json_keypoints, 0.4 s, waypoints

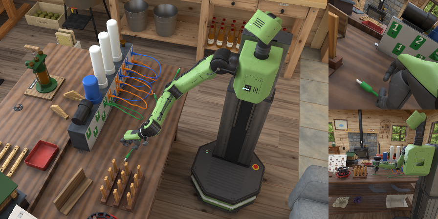R 441 -525 844, 13 -8 -99, 2 -100 9, 9, tips 17 30 106, 18 64 108, 6 43 74, -10 40 67. Base. Camera 1305 8 2345, -60 -23 -76, -36 93 0
{"arm": {"points": [425.6, -515.3, 962.5, 440.9, -511.1, 842.7, 441.5, -539.6, 845.2], "thumb": [17.3, 29.8, 106.3], "index": [17.9, 63.8, 107.6], "middle": [6.3, 43.1, 74.2], "ring": [-9.9, 40.3, 66.5]}, "base": [0.0, 0.0, 0.000]}

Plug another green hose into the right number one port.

{"arm": {"points": [441.1, -524.4, 912.6, 456.9, -510.2, 793.7, 456.3, -538.9, 793.6], "thumb": [17.3, 29.7, 106.8], "index": [17.0, 64.1, 108.1], "middle": [6.3, 43.1, 74.3], "ring": [-9.9, 40.3, 66.6]}}
